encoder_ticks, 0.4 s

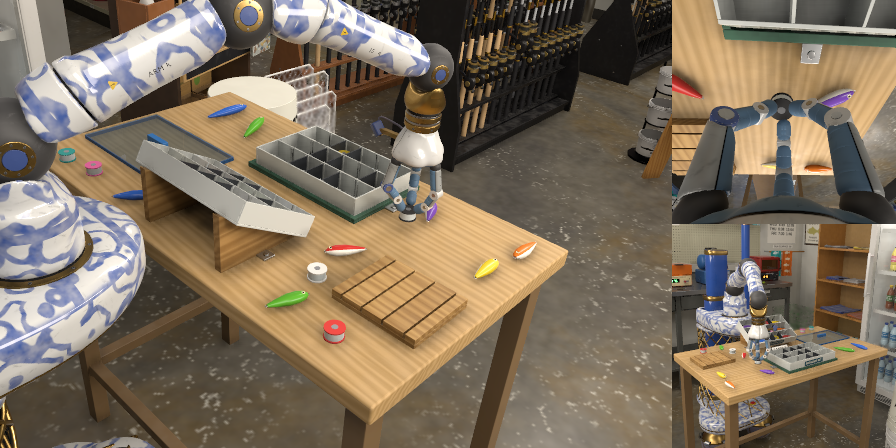R joints 16 60 -10 55 10 66 2, 638 -221 53, 1 1 -100, 88 -47 0, 18, tips 0 -18 146, 13 7 145, -15 8 145. Torso joints 503. Base. Camera -226 -801 647, 64 56 -53, 68 -73 6
2236,2726,1931,2675,2165,2796,2072,18,0,-18,146,13,7,145,-15,8,145,503,0,0,2048

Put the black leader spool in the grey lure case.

2176,2703,1977,2648,2119,2840,1939,3,0,-11,143,4,2,140,-6,4,141,503,0,0,2048
